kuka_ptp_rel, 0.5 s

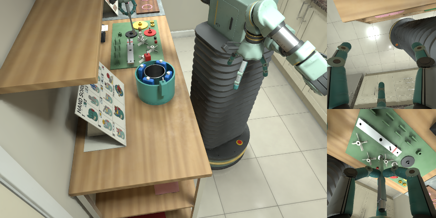R joints 111 70 -99 92 -125 130 -98, 432 -460 1112, -8 6 -99, -27 -96 -4, 7, tips 0 -11 132, 10 6 132, -10 6 132. L joints 101 74 -58 133 -127 161 -92, 276 345 1189, 0 0 -100, 1 -100 0, 142, tips 0 82 147, 71 -41 147, -71 -41 147. Torso joints 419. Base. Camera 858 827 1780, -29 -60 -75, -89 46 -3

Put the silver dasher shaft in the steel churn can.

R: PTP_REL {A1 -3.49, A2 -8.71, A3 7.82, A4 10.13, A5 7.40, A6 -0.19, A7 17.93}
R: GRIP(10.7)
R: SET_thumb({thumb_x 0.0, thumb_y -0.6, thumb_z 1.3})
R: SET_index({index_x -1.1, index_y 0.6, index_z -0.6})
